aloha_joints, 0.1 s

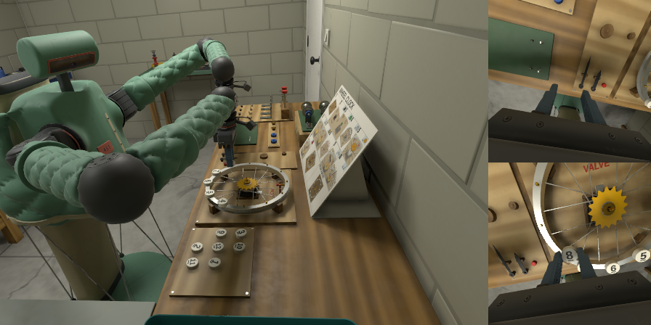R joints 105 39 -95 123 -78 88 -98, 606 -65 80, 0 -1 -100, 2 -100 0, 29. L joints 116 51 -101 129 108 -88 77, 572 167 128, 0 0 -100, 2 -100 0, 45. Torso joints 511. Base. Camera 780 -946 559, -13 87 -48, 99 10 -8
[2.031, 0.890, -1.759, 2.244, 1.893, -1.532, 1.340, 0.41, 1.834, 0.686, -1.652, 2.144, -1.360, 1.537, -1.716, 0.26, 0.511, 0.000, 0.000, 0.000]

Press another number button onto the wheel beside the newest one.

[2.031, 0.890, -1.759, 2.245, 1.893, -1.531, 1.340, 0.41, 1.827, 0.643, -1.650, 2.137, -1.364, 1.524, -1.681, 0.17, 0.511, 0.000, 0.000, 0.001]
